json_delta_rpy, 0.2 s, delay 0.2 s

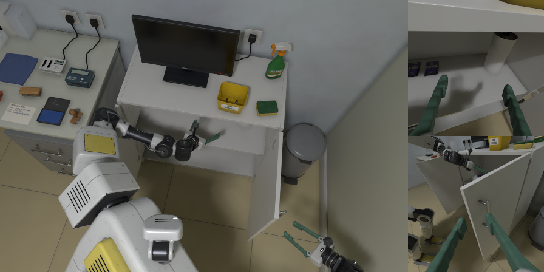R 660 -174 301, -13 89 -44, 99 14 0, 44. L 669 442 215, 77 34 -54, 39 -92 -1, 124. Camera 211 -105 1577, 28 34 -90, 82 -58 3

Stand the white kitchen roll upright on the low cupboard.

{"right": {"position": {"x": 0.1, "y": 0.4, "z": 0.0}}, "left": {"position": {"x": 40.0, "y": -15.2, "z": -16.2}, "rotation": {"roll": 1.6, "pitch": -3.0, "yaw": 1.5}}}
